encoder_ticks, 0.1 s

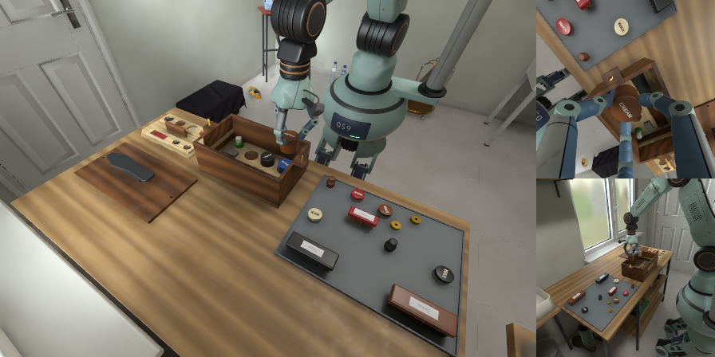R joints 9 16 107 3 48 49, 440 -67 203, 0 1 -100, 50 -87 -1, 39, tips 0 -28 146, 25 14 146, -23 13 146. Torso joints 268. Base. Camera 888 145 561, -59 -36 -72, -53 85 1
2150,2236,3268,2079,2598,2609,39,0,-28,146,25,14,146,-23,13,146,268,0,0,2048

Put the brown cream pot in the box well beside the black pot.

2227,2231,3277,2086,2598,2529,24,0,-16,142,10,5,140,-9,5,140,268,0,0,2048
